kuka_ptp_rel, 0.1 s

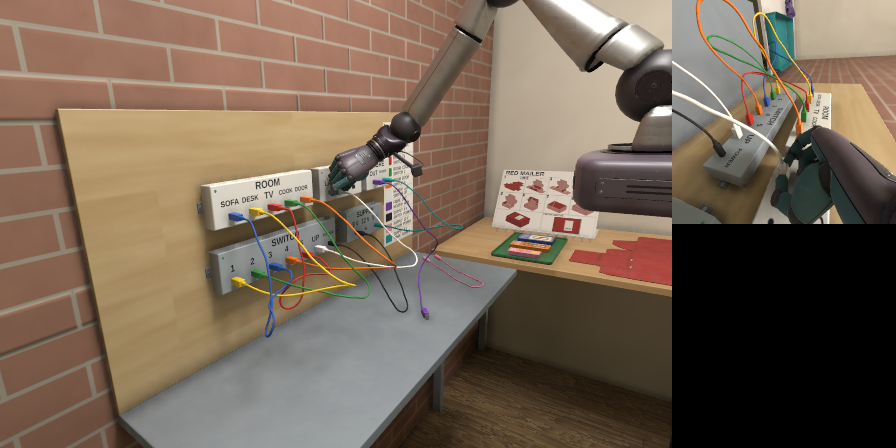R joints 5 49 6 94 -85 -38 -17, 665 118 1120, 73 6 -68, -9 100 -1, 3, tips 19 34 107, 18 59 108, 6 45 63, -10 43 56, -22 42 51. Torso joints 908. Base. Camera 56 868 1278, 61 -75 -24, -78 -62 -4

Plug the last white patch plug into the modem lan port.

PTP_REL {A1 0.01, A2 -0.05, A3 0.01, A4 0.07, A5 0.05, A6 0.00, A7 -0.06}
GRIP(7.0)
SET_thumb({thumb_x -0.1, thumb_y -3.1, thumb_z 0.0})
SET_index({index_x -0.1, index_y 2.0, index_z -0.1})
